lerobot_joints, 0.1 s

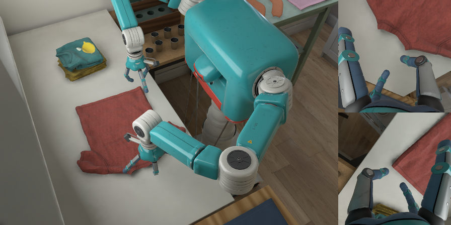R joints 104 62 -99 131 96 -67 86, 345 -185 859, 0 0 -100, 100 0 0, 38, tips 0 -25 123, 96 0 108, 0 26 123, -96 0 108. L joints 86 57 -79 107 -90 87 -30, 453 221 854, 0 10 -100, -14 -99 -10, 38, tips 0 25 123, 96 0 109, 0 -26 123, -96 0 108. Torso joints 351. Base. Camera 626 697 1799, -27 -55 -79, -90 43 1
{"right_j1.pos": 104.0, "right_j2.pos": 61.6, "right_j3.pos": -99.2, "right_j4.pos": 130.6, "right_j5.pos": 95.8, "right_j6.pos": -66.7, "right_j7.pos": 86.1, "right_grip.pos": 30, "right_thumb_x.pos": 0.0, "right_thumb_y.pos": -25.4, "right_thumb_z.pos": 122.9, "right_index_x.pos": 96.1, "right_index_y.pos": 0.0, "right_index_z.pos": 108.3, "right_middle_x.pos": 0.0, "right_middle_y.pos": 25.7, "right_middle_z.pos": 122.7, "right_ring_x.pos": -96.4, "right_ring_y.pos": 0.0, "right_ring_z.pos": 108.5, "left_j1.pos": 85.9, "left_j2.pos": 57.3, "left_j3.pos": -79.1, "left_j4.pos": 107.0, "left_j5.pos": -89.6, "left_j6.pos": 86.6, "left_j7.pos": -30.5, "left_grip.pos": 30, "left_thumb_x.pos": 0.0, "left_thumb_y.pos": 25.4, "left_thumb_z.pos": 123.1, "left_index_x.pos": 96.1, "left_index_y.pos": 0.0, "left_index_z.pos": 108.6, "left_middle_x.pos": 0.0, "left_middle_y.pos": -25.5, "left_middle_z.pos": 123.1, "left_ring_x.pos": -96.4, "left_ring_y.pos": 0.0, "left_ring_z.pos": 108.4, "t1.pos": 350.9, "forward.pos": 0.0, "left.pos": 0.0, "turn_left.pos": 0.0}

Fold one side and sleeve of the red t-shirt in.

{"right_j1.pos": 104.0, "right_j2.pos": 61.6, "right_j3.pos": -99.2, "right_j4.pos": 130.6, "right_j5.pos": 95.8, "right_j6.pos": -66.7, "right_j7.pos": 86.1, "right_grip.pos": 30, "right_thumb_x.pos": 0.0, "right_thumb_y.pos": -25.2, "right_thumb_z.pos": 122.9, "right_index_x.pos": 95.4, "right_index_y.pos": 0.0, "right_index_z.pos": 108.8, "right_middle_x.pos": 0.0, "right_middle_y.pos": 25.5, "right_middle_z.pos": 122.7, "right_ring_x.pos": -95.7, "right_ring_y.pos": 0.0, "right_ring_z.pos": 109.0, "left_j1.pos": 86.1, "left_j2.pos": 58.3, "left_j3.pos": -78.1, "left_j4.pos": 110.8, "left_j5.pos": -89.1, "left_j6.pos": 86.2, "left_j7.pos": -32.2, "left_grip.pos": 30, "left_thumb_x.pos": 0.0, "left_thumb_y.pos": 25.7, "left_thumb_z.pos": 123.2, "left_index_x.pos": 95.8, "left_index_y.pos": 0.0, "left_index_z.pos": 109.0, "left_middle_x.pos": 0.0, "left_middle_y.pos": -25.7, "left_middle_z.pos": 123.6, "left_ring_x.pos": -96.5, "left_ring_y.pos": 0.0, "left_ring_z.pos": 108.2, "t1.pos": 350.9, "forward.pos": 0.2, "left.pos": 0.0, "turn_left.pos": 0.0}
